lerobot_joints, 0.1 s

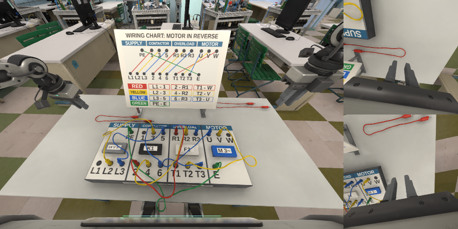R joints 99 75 -93 100 -87 95 -155, 412 -400 215, 0 0 -100, 0 -100 0, 21. L joints 93 70 -104 90 -88 67 9, 480 405 124, 18 -8 -98, 18 98 -4, 21. Torso joints 428. Base. Head 0 50. Camera 117 0 497, 64 0 -77, 0 -100 0
{"right_j1.pos": 99.3, "right_j2.pos": 75.1, "right_j3.pos": -93.2, "right_j4.pos": 100.4, "right_j5.pos": -86.6, "right_j6.pos": 95.4, "right_j7.pos": -154.7, "right_grip.pos": 19, "left_j1.pos": 93.2, "left_j2.pos": 70.4, "left_j3.pos": -104.2, "left_j4.pos": 89.9, "left_j5.pos": -88.2, "left_j6.pos": 67.4, "left_j7.pos": 9.3, "left_grip.pos": 19, "t1.pos": 428.2, "forward.pos": 0.0, "left.pos": 0.0, "turn_left.pos": 0.0, "pan.pos": 0.0, "tilt.pos": 50.0}

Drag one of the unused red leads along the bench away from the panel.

{"right_j1.pos": 99.3, "right_j2.pos": 75.1, "right_j3.pos": -93.2, "right_j4.pos": 100.4, "right_j5.pos": -86.6, "right_j6.pos": 95.3, "right_j7.pos": -154.7, "right_grip.pos": 19, "left_j1.pos": 89.3, "left_j2.pos": 67.3, "left_j3.pos": -105.7, "left_j4.pos": 86.3, "left_j5.pos": -92.4, "left_j6.pos": 62.6, "left_j7.pos": 17.2, "left_grip.pos": 19, "t1.pos": 428.3, "forward.pos": 0.2, "left.pos": 0.0, "turn_left.pos": 0.0, "pan.pos": -0.1, "tilt.pos": 50.0}
